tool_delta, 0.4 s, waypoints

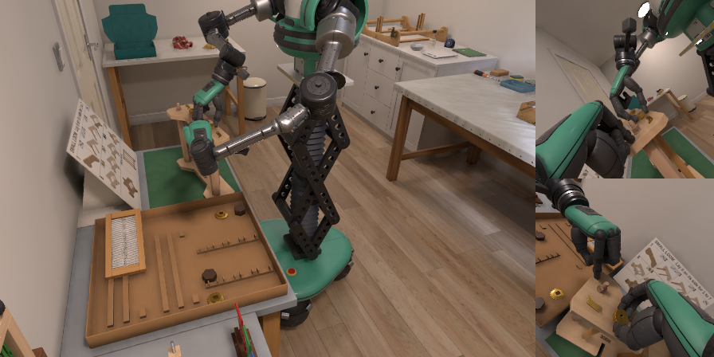R -186 502 1098, 2 100 1, -84 2 -54, 17, tips 17 31 124, 23 65 125, 6 61 124, -10 43 56, -22 42 51. L -191 511 1001, -17 69 71, 17 73 -67, 0, tips 21 -43 81, 22 -43 123, 6 -43 75, -10 -40 66, -23 -39 59. Base. Camera 750, 0 54 84, 100 0 0

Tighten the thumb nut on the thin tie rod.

R501503501500500492502t500499500i500502500m500501500r500500500l500500500 L501509508499501500500t500499500i495504498m500500500r500500500l500500501
